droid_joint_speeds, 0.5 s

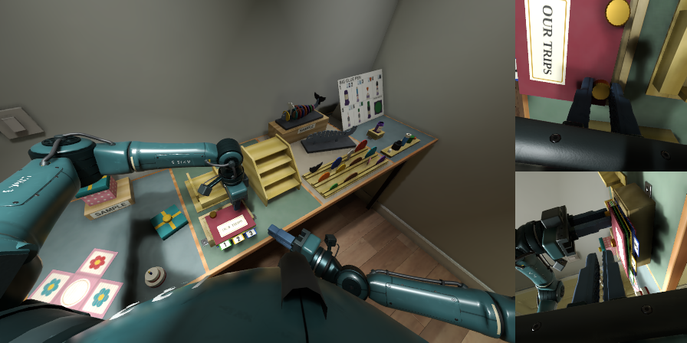R joints 41 46 -98 115 94 24 42, 352 13 106, 48 87 -10, -9 -7 -99, 6. L joints 73 37 -93 100 -105 81 -169, 440 148 80, -1 2 -100, 80 60 0, 20. Torso joints 369. Base. Head 10 45. Camera 109 14 578, 70 12 -71, 17 -98 0

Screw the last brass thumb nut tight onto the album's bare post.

[0.00, 0.00, 0.00, 0.00, 0.00, 0.00, -0.01, 0.93, 0.00, 0.01, 0.01, 0.00, 0.01, -0.01, -0.02, 0.68, 0.000, 0.000, 0.000, 0.000, 0.00, 0.00]
